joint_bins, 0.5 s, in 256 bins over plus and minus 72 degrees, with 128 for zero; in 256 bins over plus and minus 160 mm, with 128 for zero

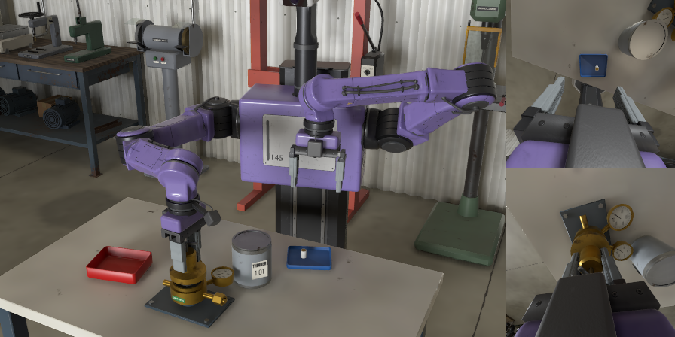R joints 89 32 101 78 -49 -125 -163, 582 -155 923, 0 0 -100, -96 28 0, 40. L joints 137 39 75 122 94 102 -136, 354 84 1027, 5 -1 -100, -1 -100 1, 94. Torso joints 655. Base. Camera 1606 274 1607, -89 -24 -39, -26 97 -2

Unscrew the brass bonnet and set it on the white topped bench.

142 148 120 153 145 125 160 80 120 97 127 110 109 106 147 146 128 128 128 128
